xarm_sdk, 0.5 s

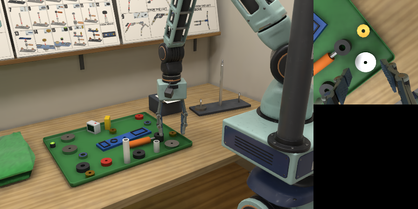R 388 128 74, 0 0 -100, -43 -90 0, 66. Base. Camera -451 705 568, 79 -49 -36, -53 -85 -2
arm.set_servo_cartesian([387.6, 127.8, 74.4, -180.0, -0.2, -25.5])
arm.set_gripper_position(409)
base.move(0.0, 0.0, 0.0)

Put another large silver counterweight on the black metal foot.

arm.set_servo_cartesian([388.8, 127.2, 43.2, -179.9, -0.1, -26.0])
